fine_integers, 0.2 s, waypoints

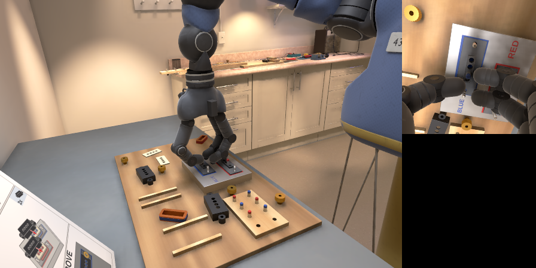R 575 -166 48, 0 0 -100, -98 -21 0, 8, tips 0 -16 159, 15 15 160, -15 14 160. Camera 749 333 319, -30 -89 -36, -94 34 -6
57544,-16597,4821,-24381,19784,-55,774,0,-1593,15853,1517,1457,16039,-1517,1406,16006

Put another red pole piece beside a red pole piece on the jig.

57455,-16315,5822,-24075,20150,-33,719,0,-1595,15858,1517,1464,16035,-1517,1438,16025
